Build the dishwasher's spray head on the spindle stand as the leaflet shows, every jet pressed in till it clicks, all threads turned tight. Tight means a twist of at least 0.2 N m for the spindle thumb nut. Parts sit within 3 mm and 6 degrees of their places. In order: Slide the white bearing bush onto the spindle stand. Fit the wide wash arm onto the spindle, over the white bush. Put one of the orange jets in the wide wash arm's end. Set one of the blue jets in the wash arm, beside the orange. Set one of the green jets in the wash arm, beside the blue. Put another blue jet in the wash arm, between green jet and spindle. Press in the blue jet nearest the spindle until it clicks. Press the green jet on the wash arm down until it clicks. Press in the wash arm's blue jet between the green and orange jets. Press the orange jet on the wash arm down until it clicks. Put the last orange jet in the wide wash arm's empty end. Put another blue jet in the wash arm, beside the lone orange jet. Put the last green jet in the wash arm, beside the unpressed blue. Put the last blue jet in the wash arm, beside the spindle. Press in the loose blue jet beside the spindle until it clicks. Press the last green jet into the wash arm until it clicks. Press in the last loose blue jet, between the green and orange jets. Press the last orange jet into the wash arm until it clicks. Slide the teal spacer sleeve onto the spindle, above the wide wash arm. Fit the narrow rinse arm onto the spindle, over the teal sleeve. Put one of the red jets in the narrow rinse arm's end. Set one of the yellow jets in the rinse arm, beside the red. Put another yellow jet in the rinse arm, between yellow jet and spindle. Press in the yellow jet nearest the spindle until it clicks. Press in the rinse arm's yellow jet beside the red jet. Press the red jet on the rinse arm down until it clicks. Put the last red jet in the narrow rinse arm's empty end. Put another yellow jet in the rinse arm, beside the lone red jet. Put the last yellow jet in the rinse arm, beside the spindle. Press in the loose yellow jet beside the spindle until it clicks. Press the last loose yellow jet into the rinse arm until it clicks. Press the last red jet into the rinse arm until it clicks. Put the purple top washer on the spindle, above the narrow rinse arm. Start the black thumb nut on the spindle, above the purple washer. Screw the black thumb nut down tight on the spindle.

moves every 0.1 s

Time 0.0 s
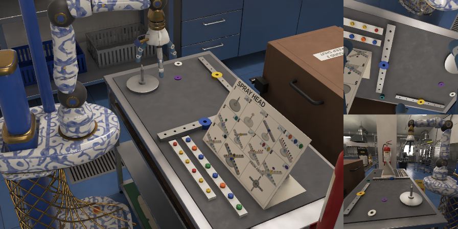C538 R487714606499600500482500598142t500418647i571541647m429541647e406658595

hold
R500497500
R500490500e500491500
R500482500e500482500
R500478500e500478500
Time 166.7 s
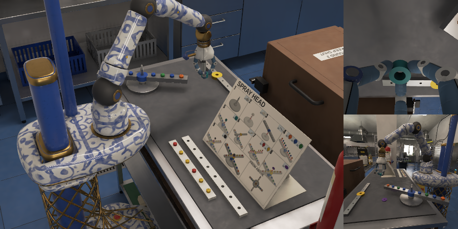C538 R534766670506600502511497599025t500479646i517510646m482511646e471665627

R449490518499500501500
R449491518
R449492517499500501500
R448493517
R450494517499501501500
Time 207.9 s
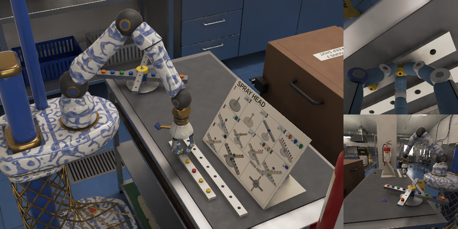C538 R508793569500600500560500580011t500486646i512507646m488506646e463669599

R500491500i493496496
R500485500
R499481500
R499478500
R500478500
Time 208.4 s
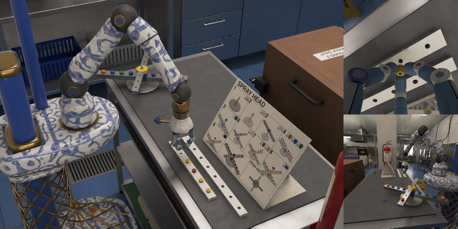C538 R508784569500600500560500580011t500486646i512507646m488506646e458665600

R500485500
hold
hold
hold
hold
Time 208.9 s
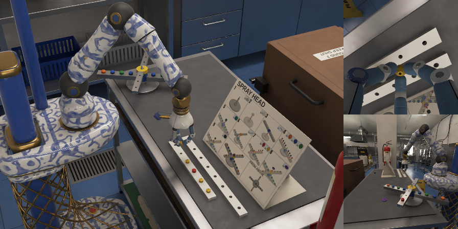C538 R508781569500600500560500580011t500486646i512507646m488506646e456663600

R495494519
R490488539
R486486550
R486487550e475488521
R487487550
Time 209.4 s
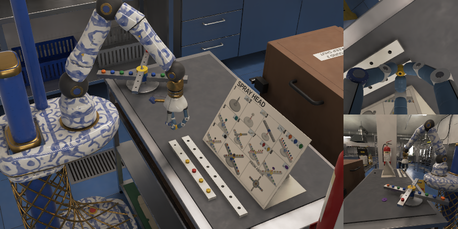C538 R503775590500600500560500580011t500486646i512507646m488506646e446658608

R486487551
R486488551500500501500
R486489552
R486490551
R486491552
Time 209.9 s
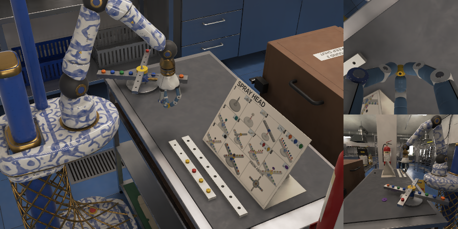C538 R495768618500600499561501580011t500486646i512507646m488506646e433653614

R486491551500500501500
R487491552t500506497m506496497
R487492552
R486493551
R486494551e493504518
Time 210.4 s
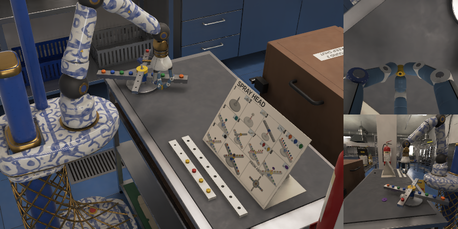C538 R488764646499600498561502580011t500486646i511507646m488506646e428653620

R486495553500499501500
R486496553
R486496552
R486497551
R486498552500500501500
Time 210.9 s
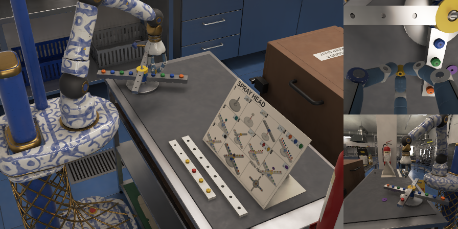C538 R480762675498600497560503580011t500486646i511507646m488506646e426657632

R486499553
R486500552
R486501552
R486502552e497520529
R487503552
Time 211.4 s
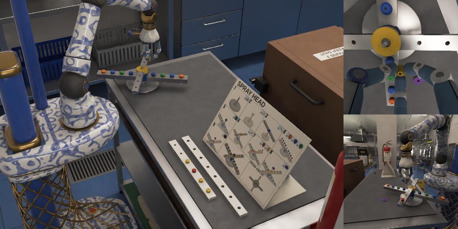C538 R473763703498600496560504580011t500486646i511507646m488506646e425666647

R487504550
R488505544
R490505536
R494504521
hold
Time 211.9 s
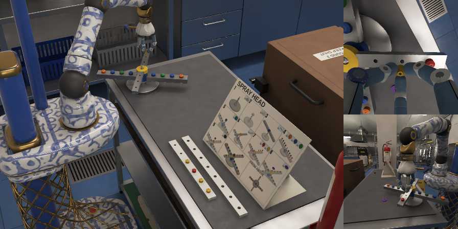C538 R468765721498600496560504580011t500486646i511507646m488506646e425677658

R501500500
R501499500
hold
R500500500
R500503500
R500507501
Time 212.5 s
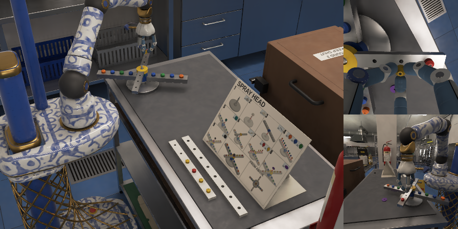C538 R468766721498600497560504580011t500486646i511507646m488506646e425678659

R500508501i494495497m507497497
R500507500
R500506499
R500506499
R500505500
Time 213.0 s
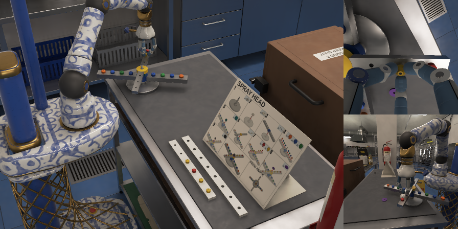C538 R468770721498600497560504580011t500486646i512507646m489507646e426679660

R500505500
hold
R500501500
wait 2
Rt500503498i496498498m503498498
Rt500501500i499500500m501500500
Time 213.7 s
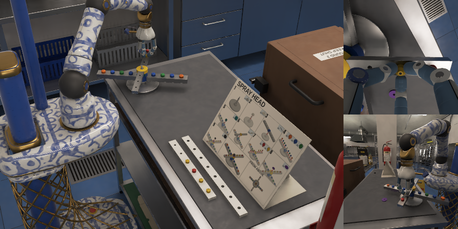C538 R468771721498600497560504580012t500486646i512507646m489507646e426679660

Rt500499500i501500500m499501500
Rt500498500i502501500m499501500
Rt500498500i502501500m498501500
Rt500497500i503501500m497501500
Rt500496500i505503500m495503500
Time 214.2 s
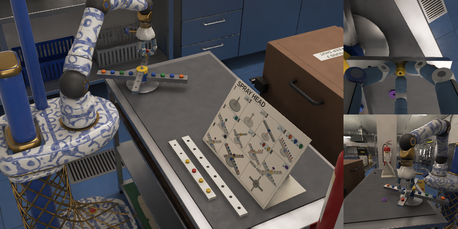C538 R468771721498600497560504580017t500483646i515508647m486508646e426679660

Rt500496500
Rm497502500
Ri501501500m498501500
R500496500
R500489500
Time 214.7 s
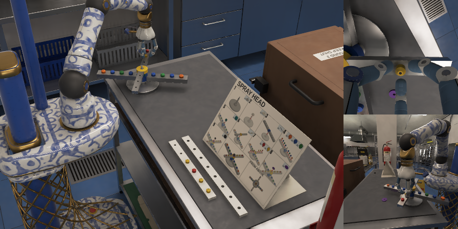C538 R468771721498600497560504580027t500479646i519510647m482511646e426679660

R500481499
R500474499
R500477500
R500488500
hold
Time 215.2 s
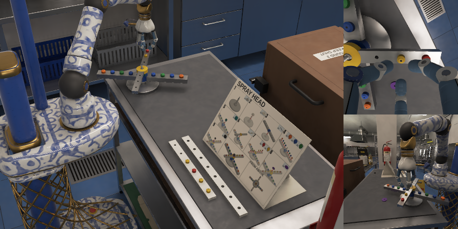C538 R468761721498600497560503580027t500479646i519511647m482511646e425676657

hold
R506497481
R512493462
R514492451e497475474
R515494451
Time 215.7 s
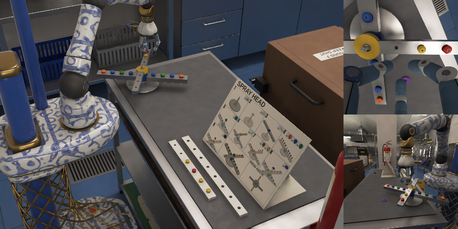C538 R472759708498600498560503580027t500479646i519511647m482511646e425669650

R515496451
R515497449
R515499450
R514500450
R514502450
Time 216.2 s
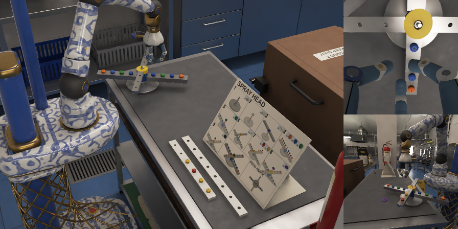C538 R480758682498600498560503580027t500479646i519511647m482511646e425659635

R515503449
R515504450500500499500
R514504451
R514505450
R514507450
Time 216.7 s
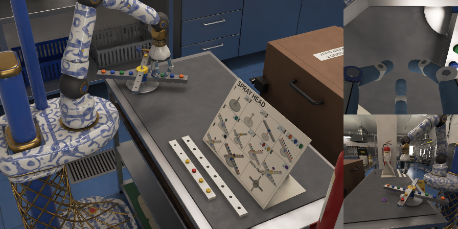C538 R487760654499600499560502580027t500479646i519511647m482511646e427654623

R514507451
R514508451e505498491
R514508451e507499492
R514509452500500499500e509500492
R514510450
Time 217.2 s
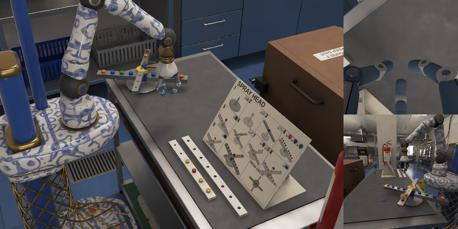C538 R495764628499600499560501580027t500479646i519511647m482511646e431653617

R513510450
R513511452
R514511451
R514511451
R513512452500500499500
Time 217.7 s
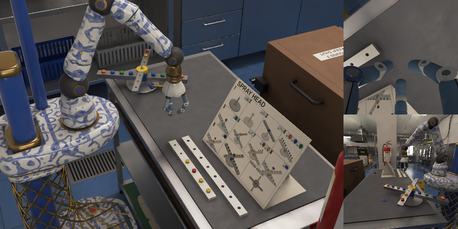C538 R502770601499600499560501580027t500479646i519511647m482511646e440656612

R513512451
R514512451
R513513452
R513513452
R513513452e525516483
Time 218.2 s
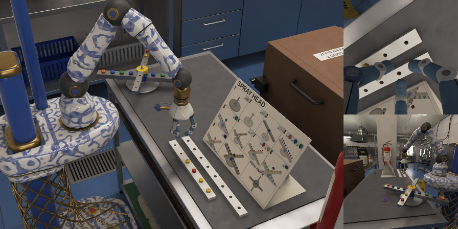C538 R509778575499600500560500580027t500479646i519511647m482511646e454662603

R512513454
R511512459
R509509466
R505505481
R501502494
